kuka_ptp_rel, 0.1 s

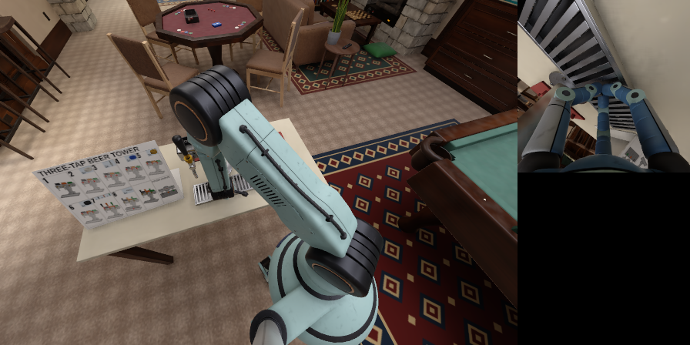R joints -24 47 126 -139 27 54, 436 133 32, 45 -9 -89, -25 94 -23, 2, tips 0 -10 146, 5 2 145, -10 5 147. Torso joints 310. Base. Camera 30 177 788, 46 -26 -85, -49 -87 0

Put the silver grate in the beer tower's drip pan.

PTP_REL {A1 0.00, A2 -0.01, A3 -0.12, A4 0.36, A5 -0.22, A6 -0.52}
GRIP(0.0)
